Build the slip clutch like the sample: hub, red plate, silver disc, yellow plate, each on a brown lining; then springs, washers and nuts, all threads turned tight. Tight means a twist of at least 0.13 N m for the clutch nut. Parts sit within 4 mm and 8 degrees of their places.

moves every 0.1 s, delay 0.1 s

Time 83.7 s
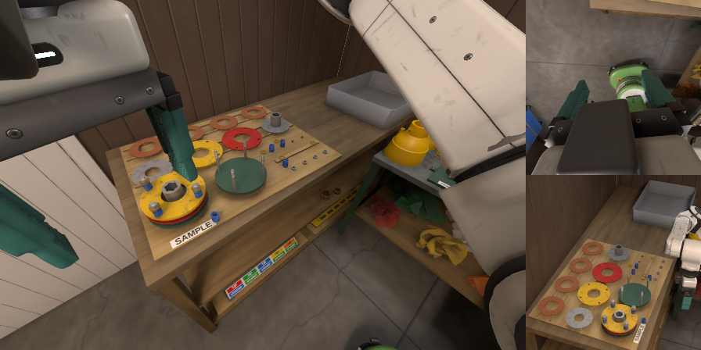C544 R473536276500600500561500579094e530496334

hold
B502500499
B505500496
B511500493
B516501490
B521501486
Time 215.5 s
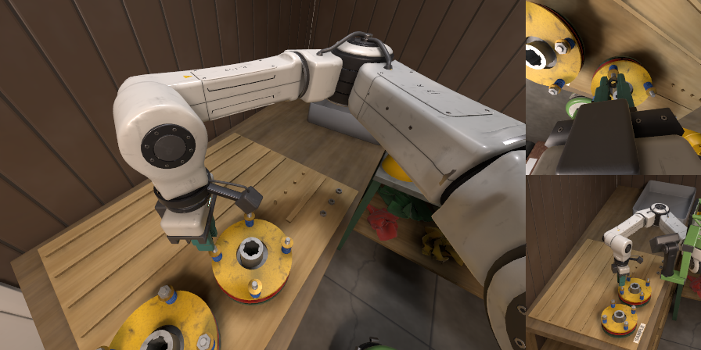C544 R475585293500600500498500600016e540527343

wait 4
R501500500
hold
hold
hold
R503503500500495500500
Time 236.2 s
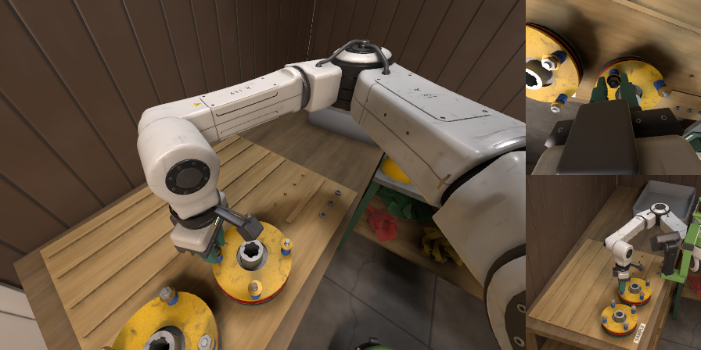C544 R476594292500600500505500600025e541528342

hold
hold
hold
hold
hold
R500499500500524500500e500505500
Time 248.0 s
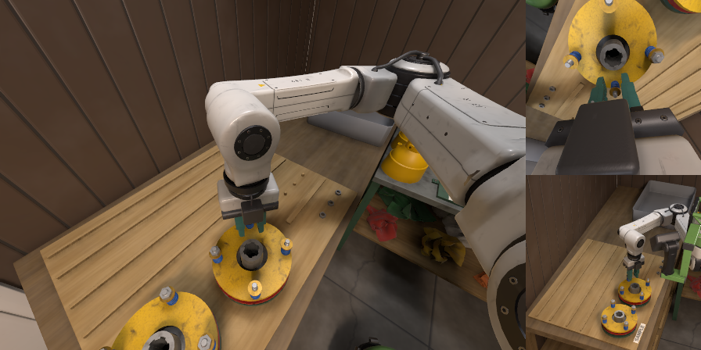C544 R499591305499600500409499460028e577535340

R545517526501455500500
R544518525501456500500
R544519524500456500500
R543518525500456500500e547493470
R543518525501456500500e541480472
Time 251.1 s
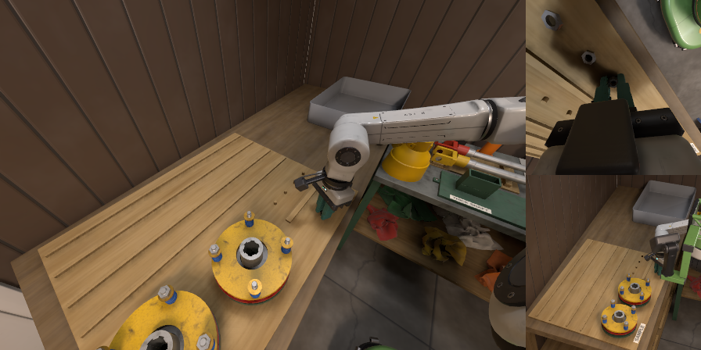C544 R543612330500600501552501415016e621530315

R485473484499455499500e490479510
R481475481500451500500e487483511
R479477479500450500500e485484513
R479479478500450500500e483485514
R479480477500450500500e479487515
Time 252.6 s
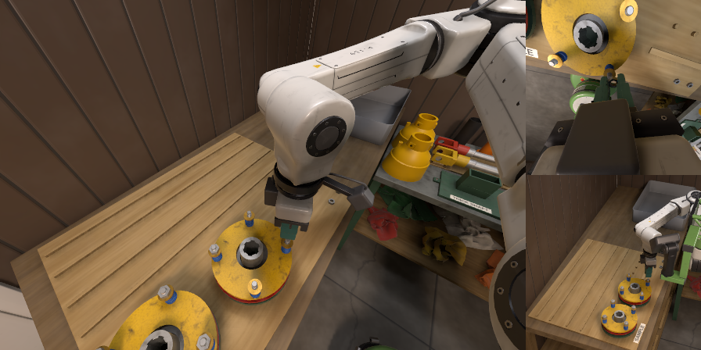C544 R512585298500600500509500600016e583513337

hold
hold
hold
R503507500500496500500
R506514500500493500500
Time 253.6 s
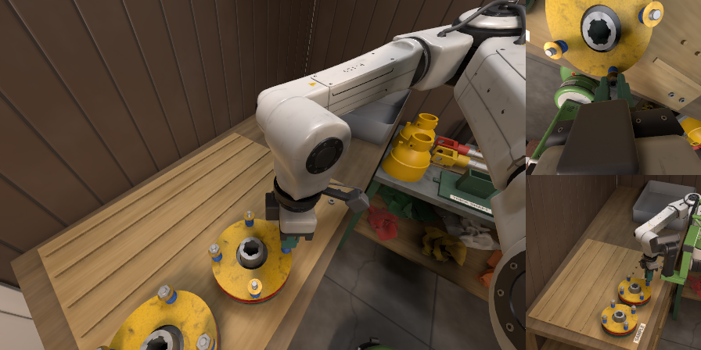C544 R513591297500600500499500600016e584517337

hold
hold
R499500500500525500500
R499500500500550500500
R499500500500561500500
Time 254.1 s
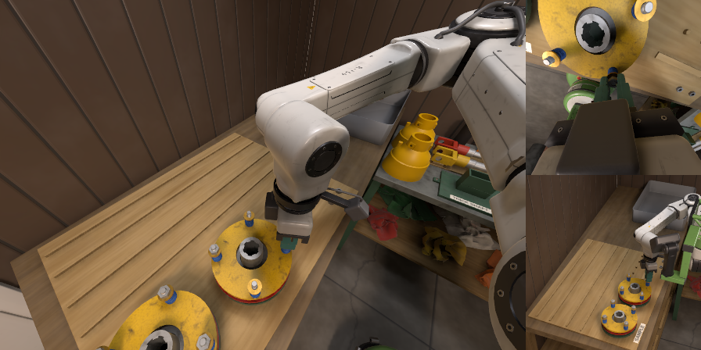C544 R513591297500600500543500590016e584517337

R499500500500562500500
R499500500500563500500
R499500500500563500500
R499500500500562500500
R499500500500562500500
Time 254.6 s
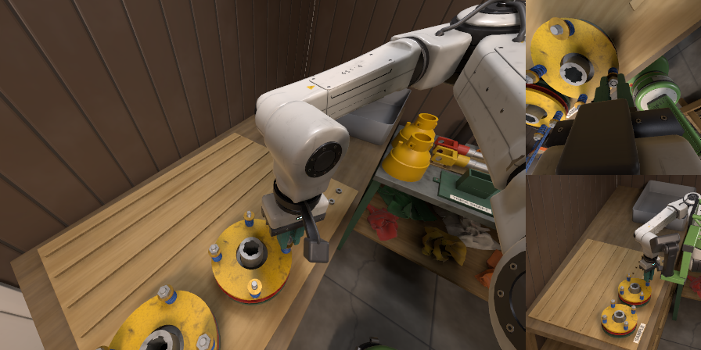C544 R513591297500600500599500512016e583516337

R499500500500563500500
R499500500500563500500e498501500
R499500500500563500500
R499500500500563500500
R499500500500562500500
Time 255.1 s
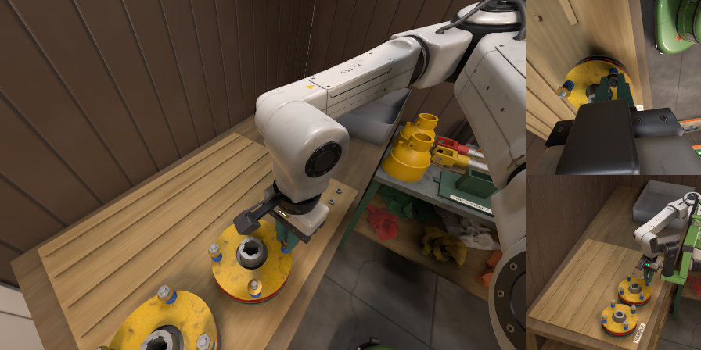C544 R513591297500600500553500415016e583515337

R499500500500562500500
R499500501500563500500
R499500501500563500500
R499500501500563500500
R499500501500563500500
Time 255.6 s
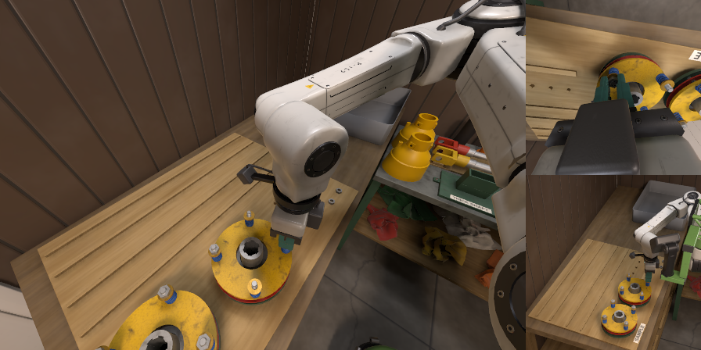C544 R513591297500600500438500422016e583513337

R499500500500563500500
R499500500500562500500
R499500500500562500500e499499500
R500500500500563500500
R500500500500563500500
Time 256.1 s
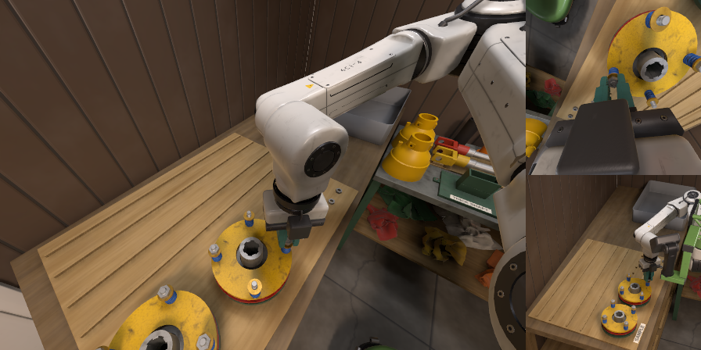C544 R513592297500600500401500511016e583512337

R500500500500559500510
R500500500500537500509
R499500500500514500500
hold
hold
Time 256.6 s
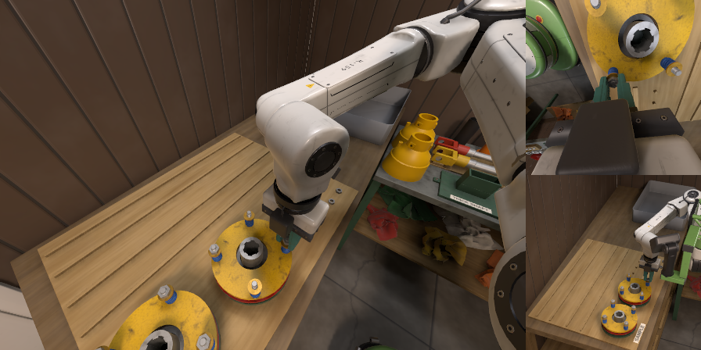C544 R513592297500600500422500562025e582511337

hold
hold
hold
R500499500500476500500
R500499500500452500500
R500500500500441500500
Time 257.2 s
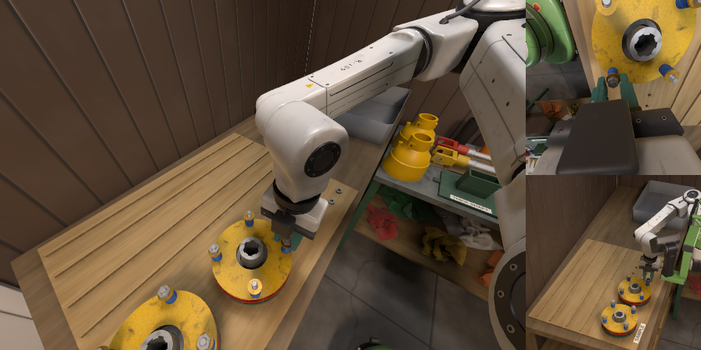C544 R513592297500600500403500523025e582512337

R500500500500440500500
R500500500500440500500
R500500500500440500500
R500500500500440500500
R500499500500440501500
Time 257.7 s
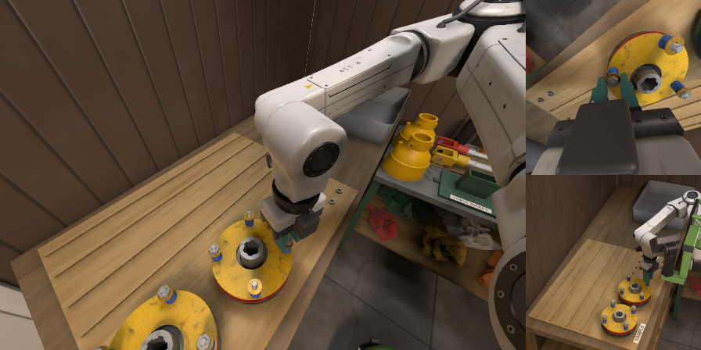C544 R513592297500600500427500432025e582513337

R500499500500440501500
R500500499500440500500
R500500499500440500500
R501500500500440500500
R501500500500440500500
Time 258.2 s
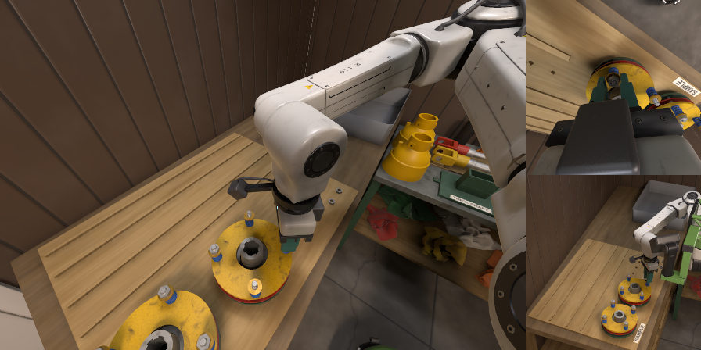C544 R513592297500600500527500404025e583514337

R500500500500440500500
R500500500500440500500
R500499500500440500500
R500499500500440500500
R500500500500440500500
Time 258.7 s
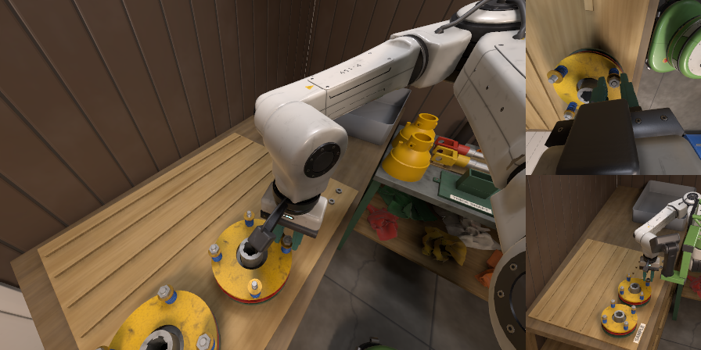C544 R513592297500600500599500490025e583515337

R500500500500440500500
R500500500500439500500
R500500500500439500500
R500500500500440500500
R500499500500440500500
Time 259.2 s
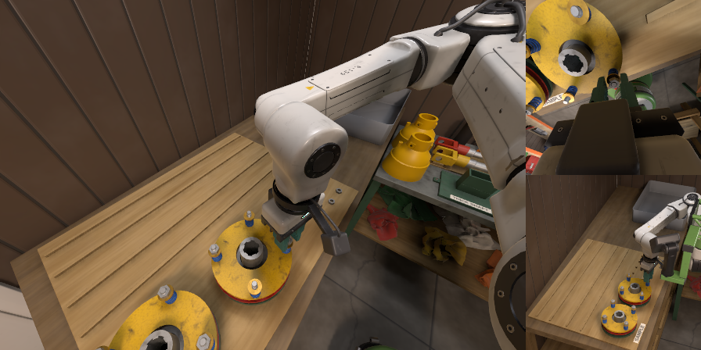C544 R513592297500600500554500584025e583516338

R500499500500444500475
R500500500500464500500
hold
R500500500500498500500
hold
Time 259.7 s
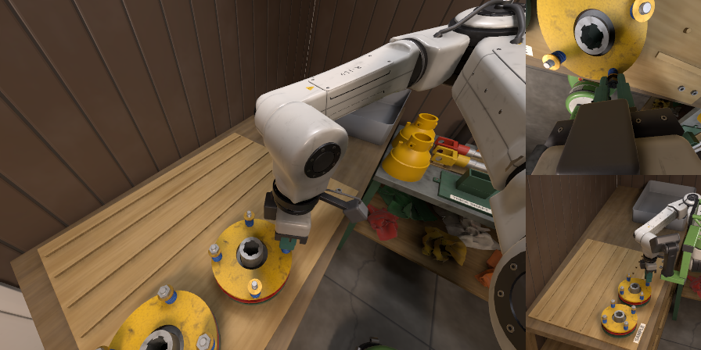C544 R513592297500600500514500599016e583516338

hold
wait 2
R500499500500524500500
R500499500500549500500
R500499500500559500500e500502500
R500499500500560500500
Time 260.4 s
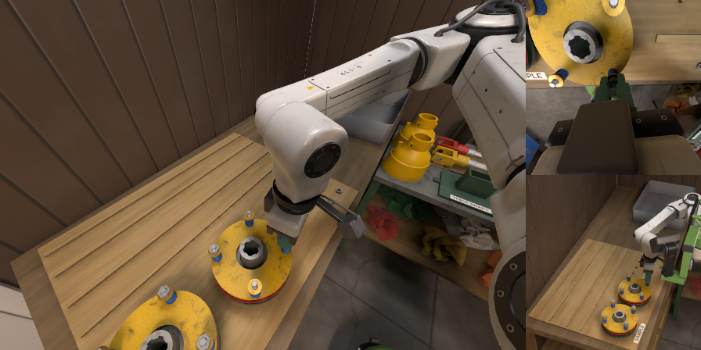C544 R513592297500600500564500577016e583517338

R500499500500560500500
R500499499500560500500
R500499499500560500500
R500499499500560500500
R499499499500560500500
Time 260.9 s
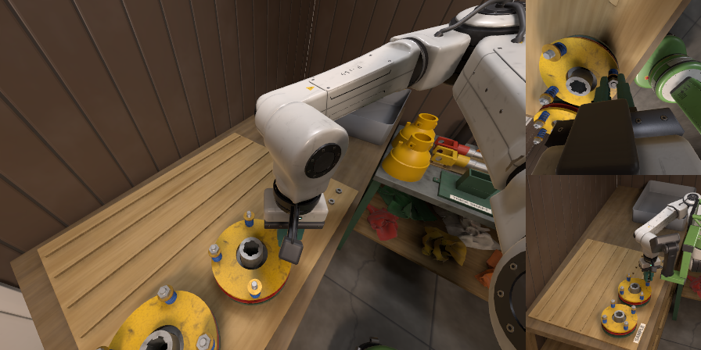C544 R513592297500600500598500478016e583516337

R499499499500560500500
R499499499500560500500
R499499500500560501500
R498499500500560501500
R498499500500560501500
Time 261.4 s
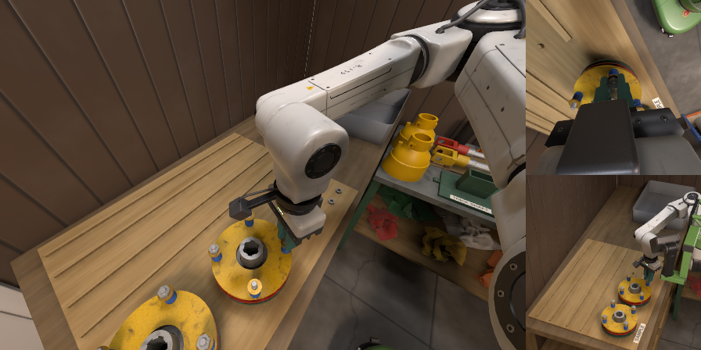C544 R514592297501600500526500403016e583515337

R498500500500560501500
R498499500500561500500
R498499500500561500500
R498500501501560501500e499500500
R498500501501560501500
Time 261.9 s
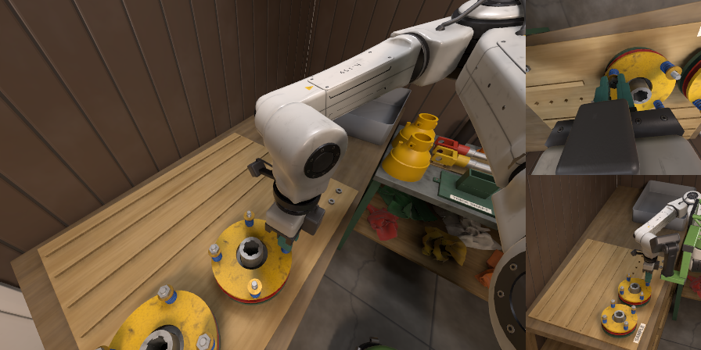C544 R514592297500600500419500441016e583514337

R498499501500560500500
R499499501500560500500
R499499501501560500500
R499499501501560500500
R499499501501556500510
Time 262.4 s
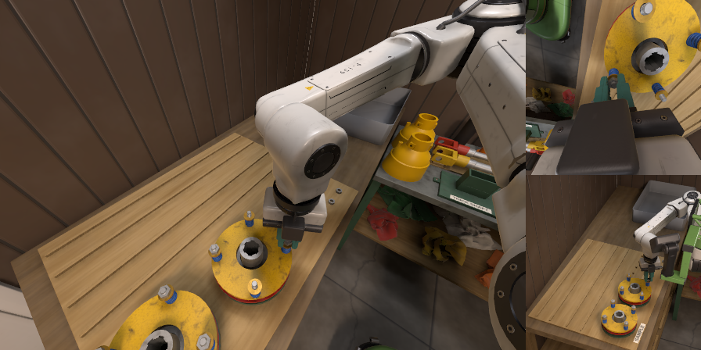C544 R513592297500600499406500534016e582513337

R499499501501536500509
R500499501500514500500
R500499501500503500500
hold
hold
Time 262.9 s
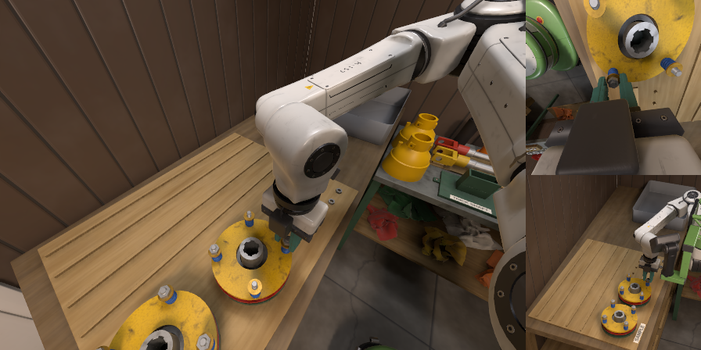C544 R513592297500600500422500563025e582512337

R500500500
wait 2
R500500500500475500500
R500500500500451500500
R500500500500441500500
R500499500500440500500
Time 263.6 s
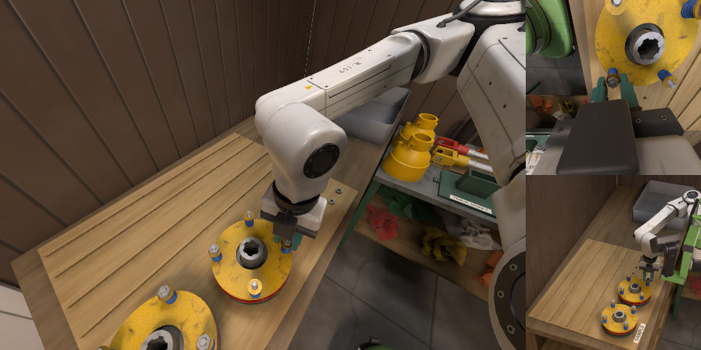C544 R513592297500600500401500512025e582513337

R500499500500440501500
R500500499500440501500
R501500499500440500500
R500500500500440500500
R500500500500440500500
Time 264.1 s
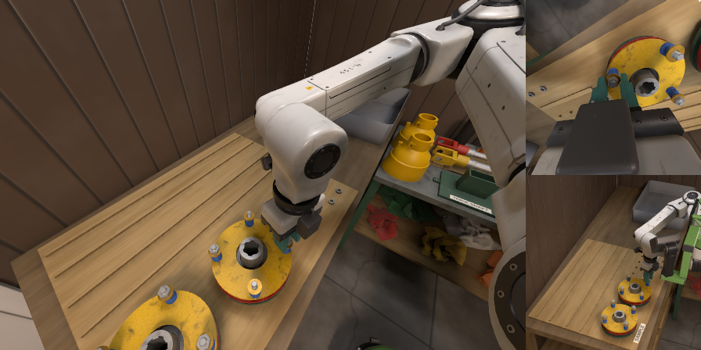C544 R513592297500600500435500424025e583514337

R500500500500440500500
R500499500500440500500
R500499500500440501500
R500500500500440501500
R500500500500440500500
